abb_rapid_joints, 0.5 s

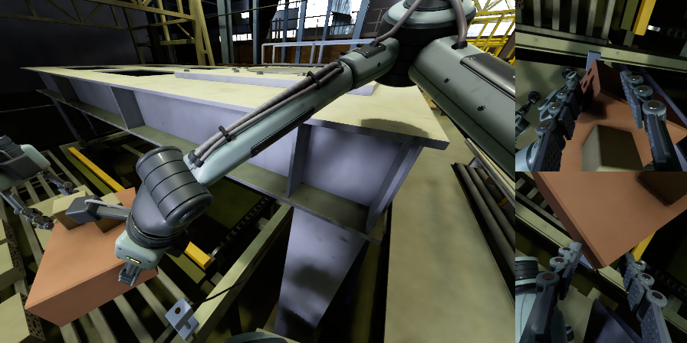R joints 114 11 -105 128 70 -50 59, 369 161 786, 27 49 -83, 93 -37 8, 49. L joints 98 74 -89 101 -79 92 96, 508 371 791, 2 -17 -99, 93 -36 8, 49. Torso joints 215. Camera 158 -14 1094, 82 -15 -55, -17 -98 0
T_ROB_R: MoveAbsJ [114.2,11.1,-104.6,127.7,70.4,-50.2,58.7], vmax, fine, tool0;
T_ROB_R: g_MoveTo 49.2;
T_ROB_L: MoveAbsJ [97.5,74.1,-89.2,100.9,-78.6,91.9,96.3], vmax, fine, tool0;
T_ROB_L: g_MoveTo 48.9;
Set_torso [214.8];

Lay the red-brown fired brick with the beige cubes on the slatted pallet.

T_ROB_R: MoveAbsJ [108.6,2.0,-105.5,123.6,57.5,-55.0,72.0], vmax, fine, tool0;
T_ROB_R: g_MoveTo 45.4;
T_ROB_L: MoveAbsJ [93.6,76.3,-89.8,98.6,-77.3,89.2,86.3], vmax, fine, tool0;
T_ROB_L: g_MoveTo 45.5;
Set_torso [216.5];
